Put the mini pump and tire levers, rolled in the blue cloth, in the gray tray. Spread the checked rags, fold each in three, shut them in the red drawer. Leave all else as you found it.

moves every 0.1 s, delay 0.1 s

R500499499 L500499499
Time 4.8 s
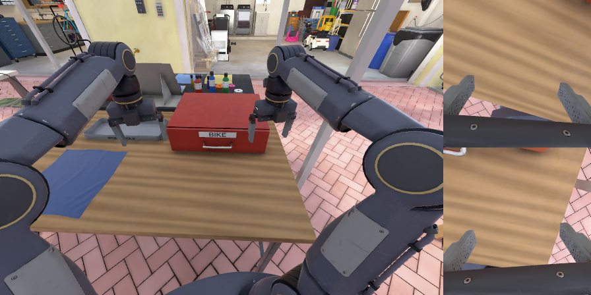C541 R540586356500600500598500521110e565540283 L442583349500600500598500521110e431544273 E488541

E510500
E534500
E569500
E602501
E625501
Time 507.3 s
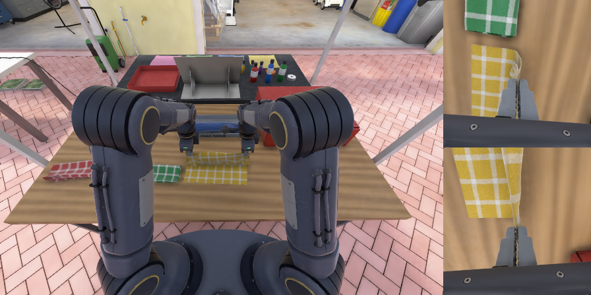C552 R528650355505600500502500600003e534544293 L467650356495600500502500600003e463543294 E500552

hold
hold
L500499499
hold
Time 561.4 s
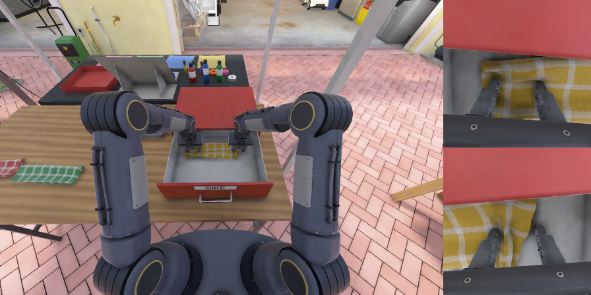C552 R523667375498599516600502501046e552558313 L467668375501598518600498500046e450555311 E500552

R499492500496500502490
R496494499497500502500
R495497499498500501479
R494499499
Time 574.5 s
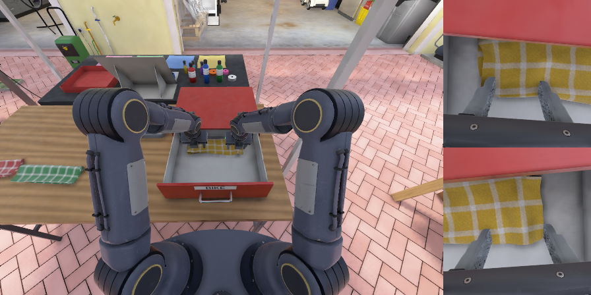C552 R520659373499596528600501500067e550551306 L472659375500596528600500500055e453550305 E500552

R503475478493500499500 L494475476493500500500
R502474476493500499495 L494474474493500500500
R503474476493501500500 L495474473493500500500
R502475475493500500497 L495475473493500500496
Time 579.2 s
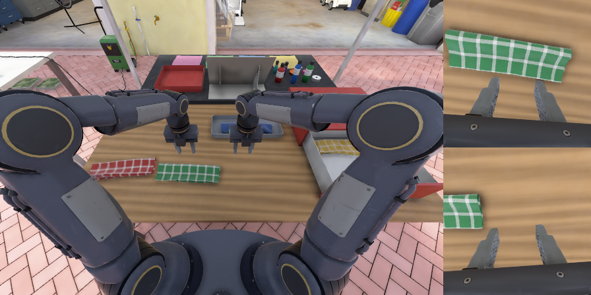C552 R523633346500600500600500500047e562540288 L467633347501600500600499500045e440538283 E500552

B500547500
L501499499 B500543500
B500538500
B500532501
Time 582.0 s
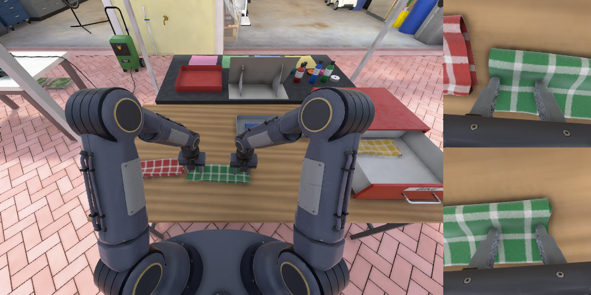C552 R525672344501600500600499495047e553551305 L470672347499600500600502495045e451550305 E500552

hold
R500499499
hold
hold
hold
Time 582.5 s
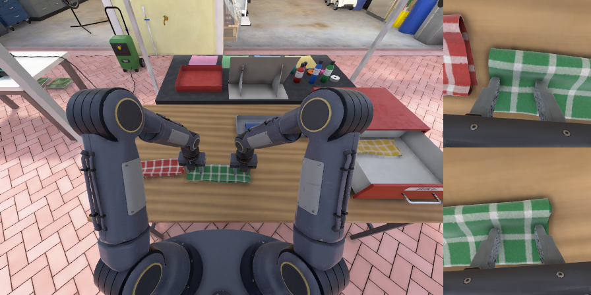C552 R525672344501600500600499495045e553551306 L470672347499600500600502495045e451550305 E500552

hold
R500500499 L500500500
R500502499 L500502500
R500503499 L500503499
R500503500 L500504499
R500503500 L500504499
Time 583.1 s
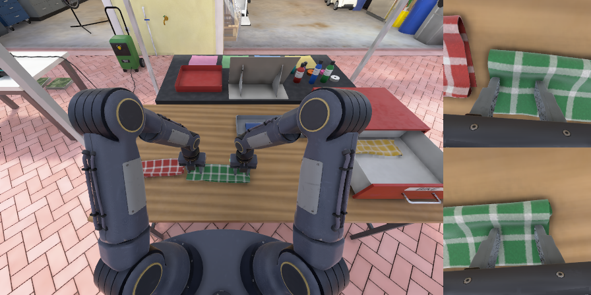C552 R525673344501600500600499495044e553551306 L470673347499600501600501495045e451550306 E500552

L500504499
R500503499
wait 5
R500503499500500501495 L500503499500500500494
R499502499 L501503499
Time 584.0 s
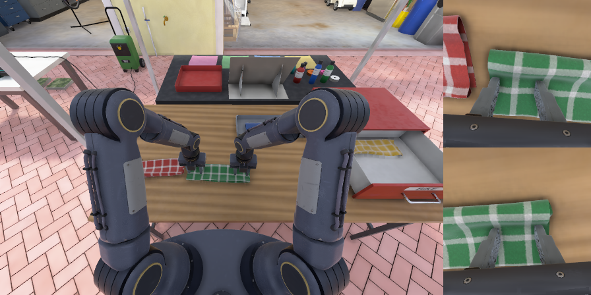C552 R525673344501600500600499495045e552552307 L470673347498600501600502495045e451551306 E500552

R498502499500500501490 L502503499500500500490
R497503499 L503503498
R497503499500500500496 L502503498500500500495
R497502499 L503503498
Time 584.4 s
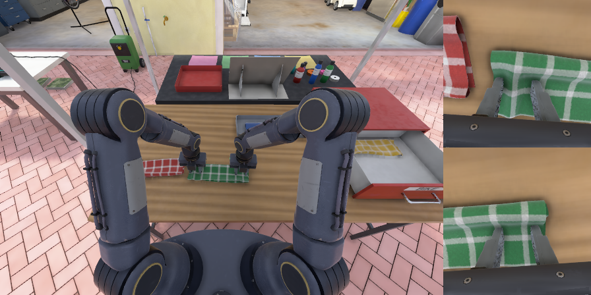C552 R525673344501600500600499494035e552552307 L471673347498600501600502495036e451551306 E500552

R497502499500500501494 L502503499499500500495
R496503499 L503503499
R497503499500500501495 L502503498500500500495
R496503499 L503503498
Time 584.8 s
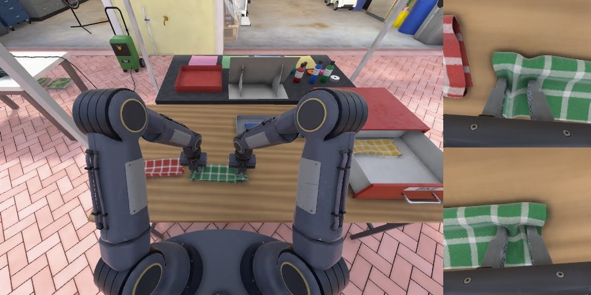C552 R524673344501600500600499494026e552552307 L472673347498600500600502495027e452551307 E500552

R497503499500500500495 L502503498500500500494
R497503499 L503503499
R497502498500500501494 L502503499500500500495
R497503498500500501500 L503503499
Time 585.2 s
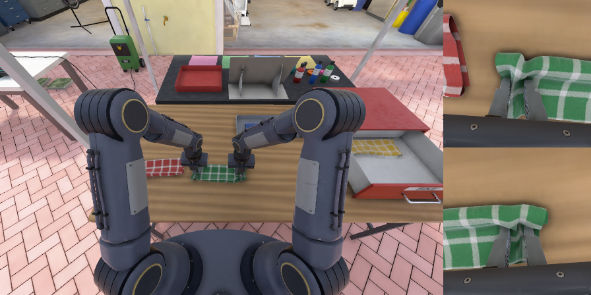C552 R523673344501600500600499494018e551552307 L473673347498600500600502495017e453551306 E500552

R497503498500500501497 L503504499500500499494
R497503499 L503503499
R497503499500500500497 L502503499500500500497
R497503499 L503503499
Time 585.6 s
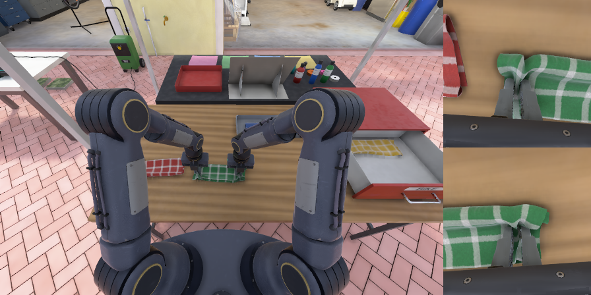C552 R522673344501600500600499494010e550552307 L473673347498600500600502495008e453551307 E500552

R498503499 L503503498
R498503499
L502503499
R498503498 L502503499499501500490
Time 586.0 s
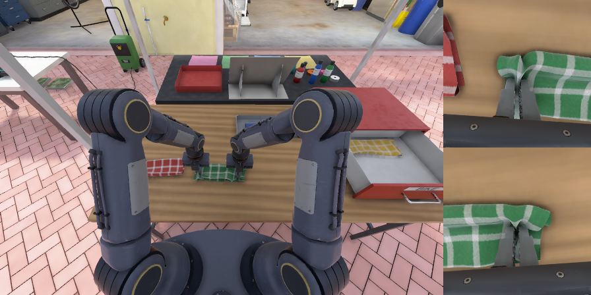C552 R521673345501600500600499494005e550552307 L474673347498600501600502495006e454551306 E500552

hold
L501504499500500499500
hold
L501503499
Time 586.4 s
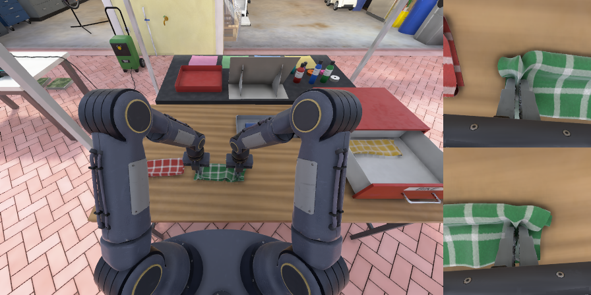C552 R521673344501600500600499494005e549552307 L475673347498600500600502495005e454551307 E500552

R499502499
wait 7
R499503499500500501505
R500502499
R501502498500500500509
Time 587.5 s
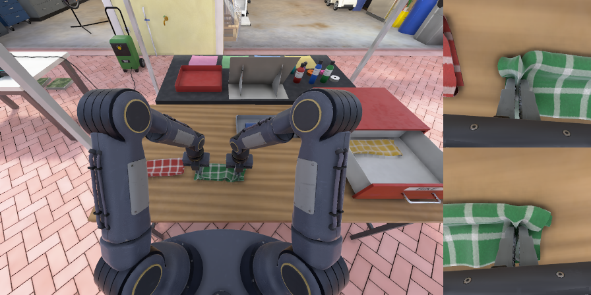C552 R521673344501600500600499495005e550552307 L475673347498600500600502495005e454551307 E500552

R502502499500500500500
R503502499500500500514
R504502499
R504502498500500500505
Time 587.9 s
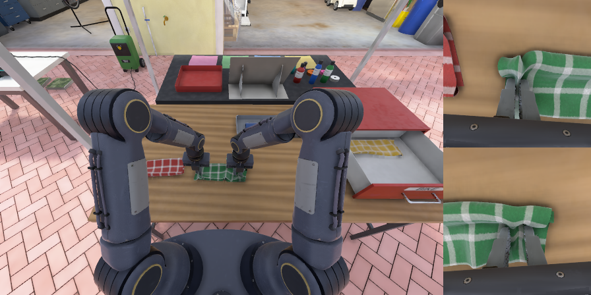C552 R521673344501600501600499495018e550552307 L475673347498600500600502495005e454551306 E500552

R504503498
R504503498500500500505
R504503498
R504503499499500500505
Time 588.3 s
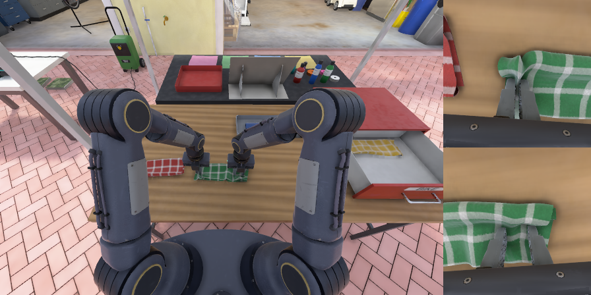C552 R522673344501600501600499495027e551552307 L475673347498600500600502495005e454551307 E500552

R505503499
R505503498500500500505
R505503498
R504503498500500500506
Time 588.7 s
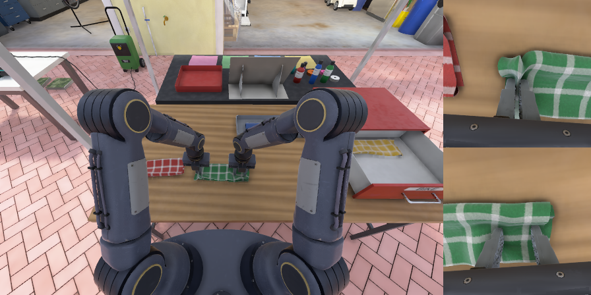C552 R524673344501600501600499495036e552552307 L475673347498600500600502495005e454551306 E500552

R504503498
R504503498500500500505
R505503498
R505503498
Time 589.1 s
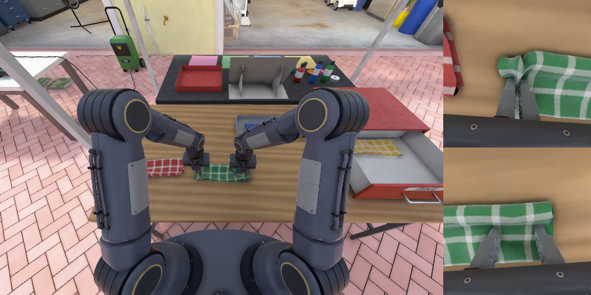C552 R524673344501600501600499495045e552552306 L475673347498600500600502495005e454551307 E500552

hold
hold
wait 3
R501498499
R502497498499501499500
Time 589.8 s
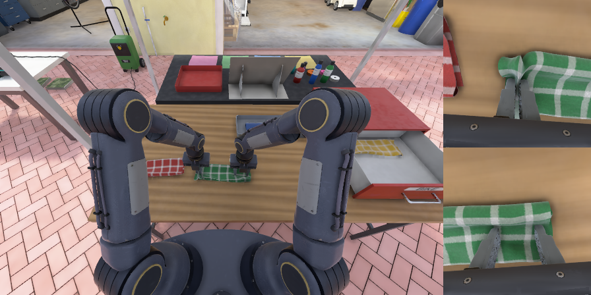C552 R525673344501600501600499495045e552551306 L475673347499600500600501495005e454551307 E500552

R502498497499501499500
R501499495499500499500
R500499492
R500499490
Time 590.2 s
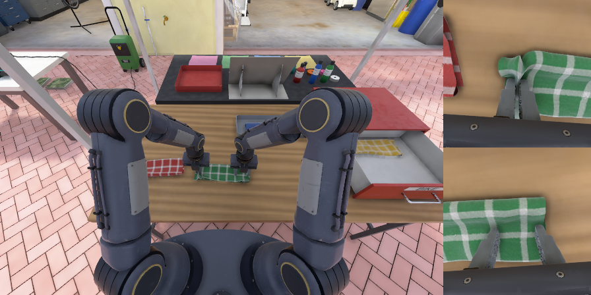C552 R526672343502600499600498494046e552551306 L475673347498600500600502495005e454551306 E500552

R500500488
R500500487
R500500488
R500498491
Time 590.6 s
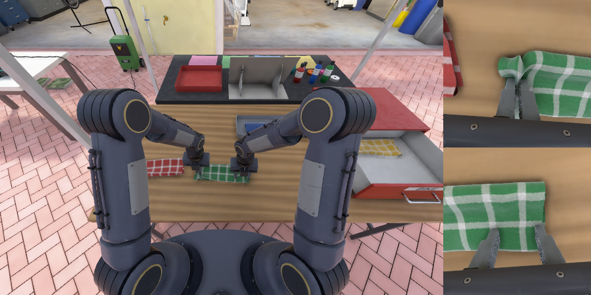C552 R525673338502600499600498494046e552549304 L475673347498600500600502495005e454551306 E500552

R500492494
R500486498
R500488508
R499494517
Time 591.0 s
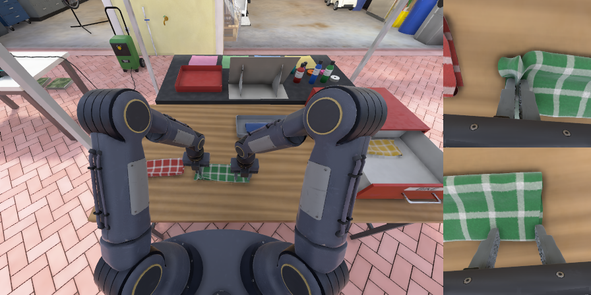C552 R525669336502600499600498495046e553547301 L475673347498600500600502495005e454551306 E500552

R500500518
R499502513
R500506506
R500510502
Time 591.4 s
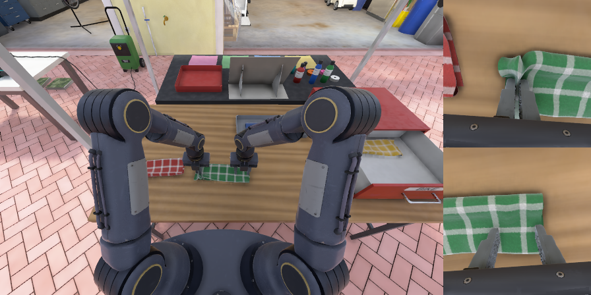C552 R525669343502600499600498494046e553549303 L475673347498600500600502495005e454551306 E500552

R500511500
R500508500
R500504500
hold
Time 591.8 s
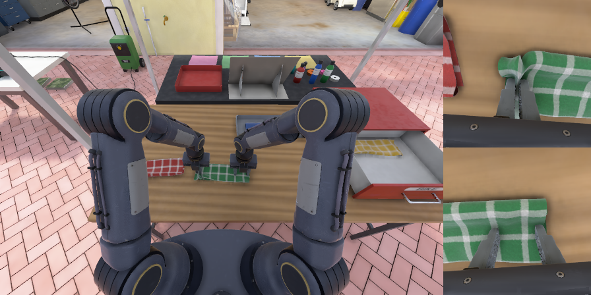C552 R525673343502600499600498494046e552551306 L475673347498600500600502495005e454551306 E500552

R500500499
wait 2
R500497499
R499494500501500500500
R496495500
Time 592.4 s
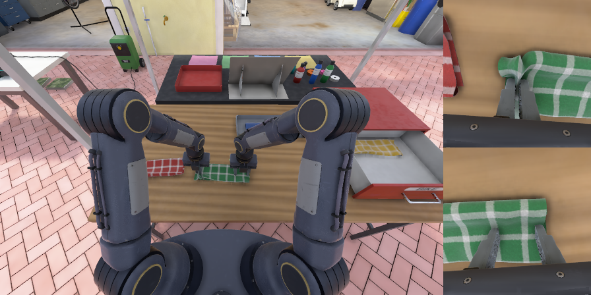C552 R525672343502600499600498494046e552551306 L475673347498600500600502495005e454551306 E500552

R494498500
R495502499
R498504499
hold
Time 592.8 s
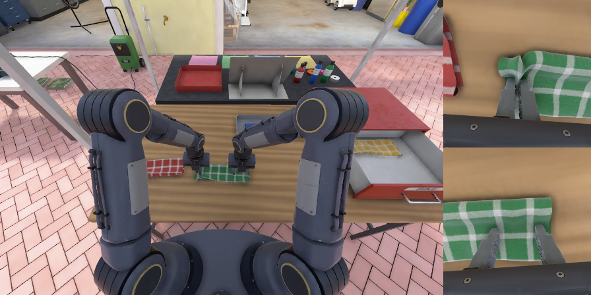C552 R523672344502600500600498494046e551551305 L475673347498600500600502495005e454551306 E500552

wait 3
R500500499
R500502499
R500503499
R500504500
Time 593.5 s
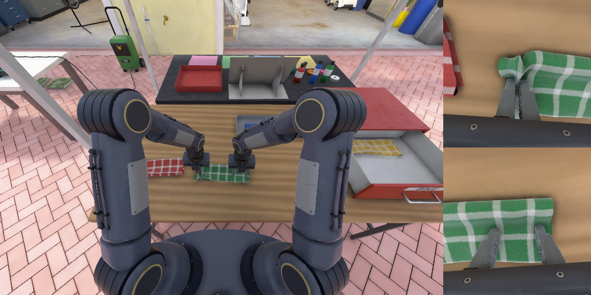C552 R523673344502600500600498494046e550551306 L475673347498600500600502495005e454551306 E500552

hold
hold
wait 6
R500503499500500499494
R499503499
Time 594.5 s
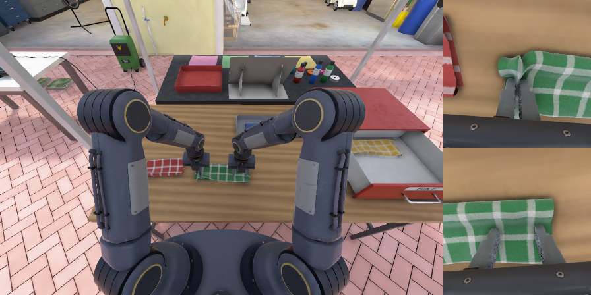C552 R523673344502600500600498494046e550552307 L475673347498600500600502495005e454551307 E500552

R498503499500500500490
R497504499
R497503499500500500490
R498503499500500499493
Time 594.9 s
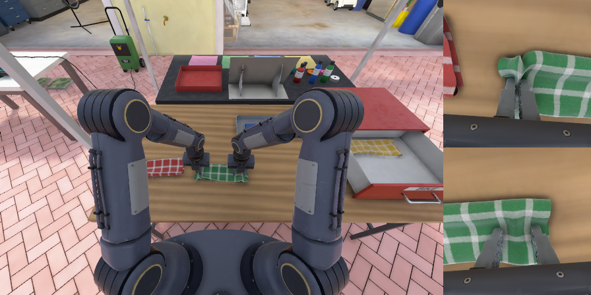C552 R523673344502600500600498494036e550552307 L475673347498600500600502495005e454551307 E500552

R498504499500500500490
R499503499
R499503499500500500495
R498503499
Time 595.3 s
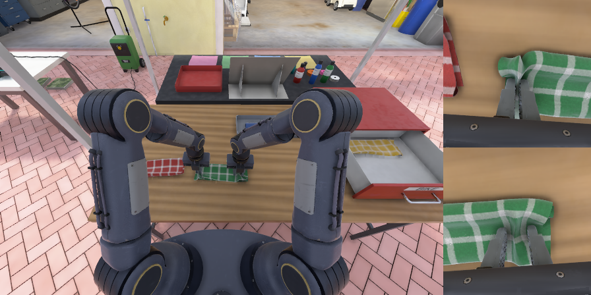C552 R522673344502600500600498494022e549552307 L475673347498600500600502495005e454551307 E500552

R498504499500500499495
R498504499
R498503499500500500495
hold
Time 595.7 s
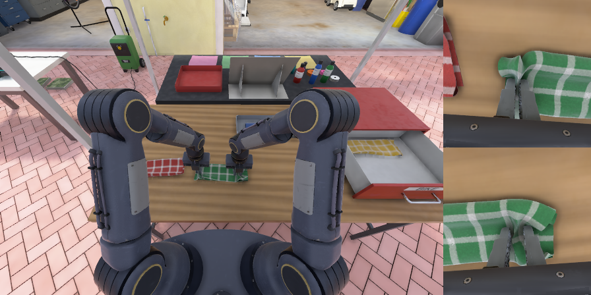C552 R521673344502600500600498495013e548552307 L475673347498600500600502495005e454551307 E500552

R499503499500501500497
R498504499
R498503499499500500496
R498503499
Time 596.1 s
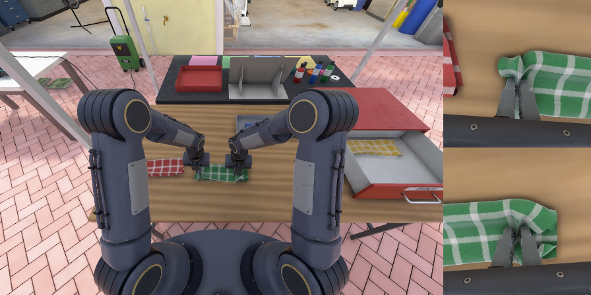C552 R520673344502600500600498494004e548552307 L475673347498600500600502495005e454551307 E500552

R499503499
R498504498
R498504499
R498503499
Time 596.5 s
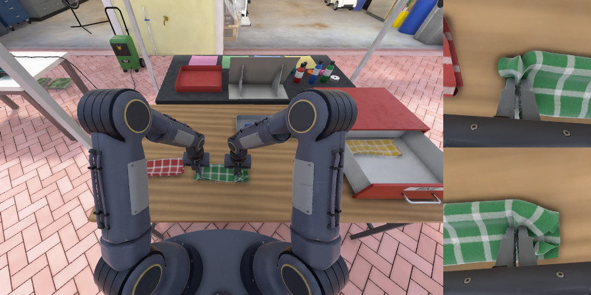C552 R519673344502600500600498494003e548552307 L475673347498600500600502495005e454551307 E500552

hold
hold
R499504498
hold
hold
R499504499500500500500
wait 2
R500503498500500500507
R501503498
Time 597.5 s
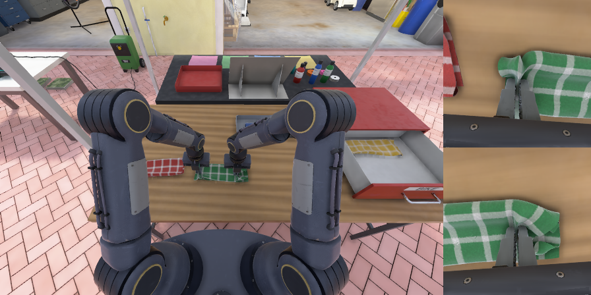C552 R519673344502600500600498494003e547552307 L475673347498600500600502495005e454551307 E500552

R502502498500500501511
hold
R503502499500500501505
hold
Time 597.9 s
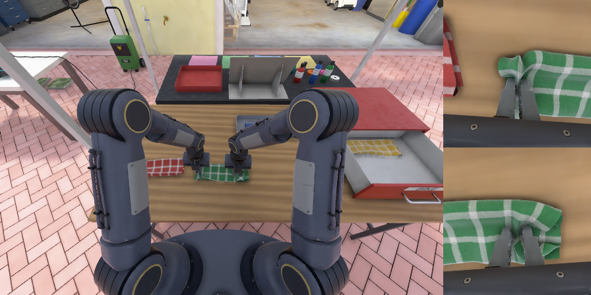C552 R520673344501600500600499494014e548552307 L475673347498600500600502495005e454551306 E500552

R503503499500500500505
R504502499500500500500
R504502499500500500505
R504503499
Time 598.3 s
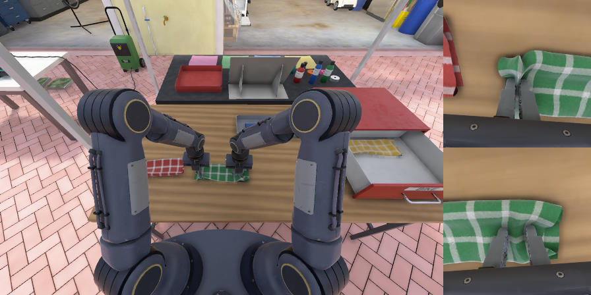C552 R521673344501600500600499494028e549552307 L475673347499600500600501495005e454551306 E500552

R503502499500500500504
R504502499
R504503498500500500505
R504503498
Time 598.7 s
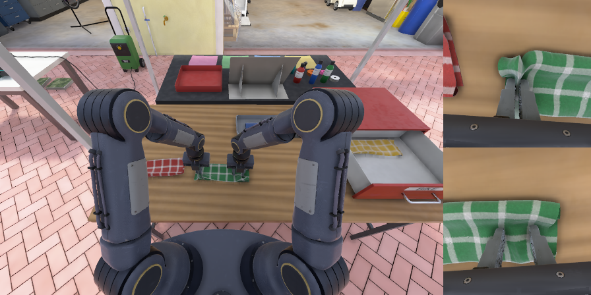C552 R522673344500600500600500494036e550552307 L475673347499600500600501495005e454551306 E500552

R504502498500500500505
R505503499
R505503499500500500505
R505502499
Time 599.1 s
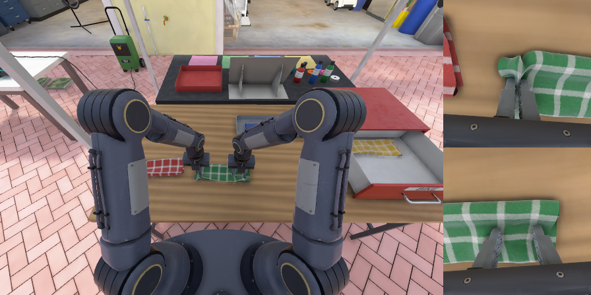C552 R523673344500600500600500494044e551552306 L475673347499600500600501495005e454551307 E500552

hold
R503503498
hold
hold
hold
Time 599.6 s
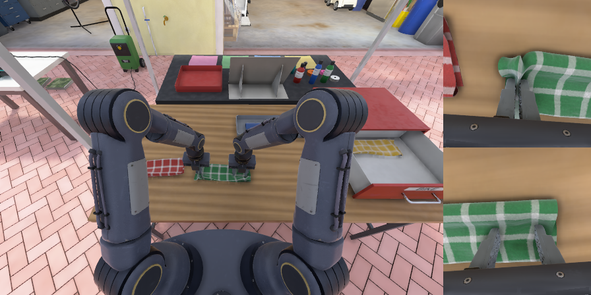C552 R523673344500600501600500494045e551551306 L475673347499600500600501495005e454551306 E500552

hold
R500499499
R500498499499500499500
R500497499499500499500
R500497498
R499498494500500499500
